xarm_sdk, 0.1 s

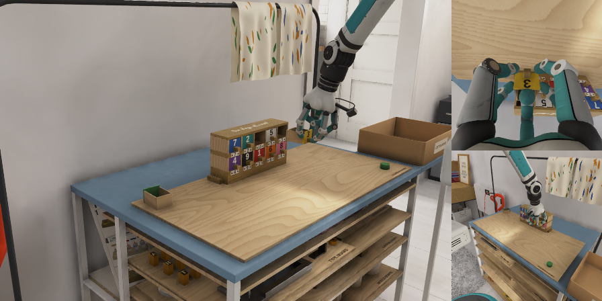R 582 -211 137, 30 -3 -95, 82 52 24, 42, tips 0 -35 147, 32 -10 147, 19 25 147, 13 -17 93, -28 -11 147. Base. Camera 83 1043 487, 51 -80 -30, -84 -54 1
arm.set_servo_cartesian([582.2, -210.7, 136.9, 165.7, 10.5, 119.6])
arm.set_gripper_position(225)
arm.move_thumb(0.0, -34.5, 146.8)
arm.move_index(32.5, -10.5, 146.7)
arm.move_middle(19.0, 24.9, 147.5)
arm.move_ring(12.7, -16.6, 93.0)
arm.move_little(-28.4, -10.7, 147.2)
base.move(0.0, 0.0, 0.0)

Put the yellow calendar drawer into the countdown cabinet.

arm.set_servo_cartesian([597.3, -214.4, 137.9, 165.3, 10.3, 121.5])
arm.set_gripper_position(146)
arm.move_thumb(0.0, -35.2, 146.0)
arm.move_index(32.9, -10.7, 146.4)
arm.move_middle(6.9, 14.7, 141.8)
arm.move_ring(12.0, -16.6, 93.0)
arm.move_little(-14.1, -2.1, 140.9)
